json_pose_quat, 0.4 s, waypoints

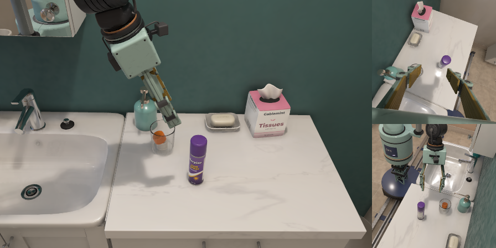R 576 530 249, 37 11 -92, 26 -97 -2, 90. Camera 596 -148 765, 3 76 -64, 100 -2 3
{"arm": {"position": [0.576, 0.530, 0.249], "rotation": [0.034, -0.973, -0.125, -0.193], "gripper": 0.090}}

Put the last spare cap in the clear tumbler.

{"arm": {"position": [0.578, 0.522, 0.251], "rotation": [0.023, -0.973, -0.123, -0.194]}}
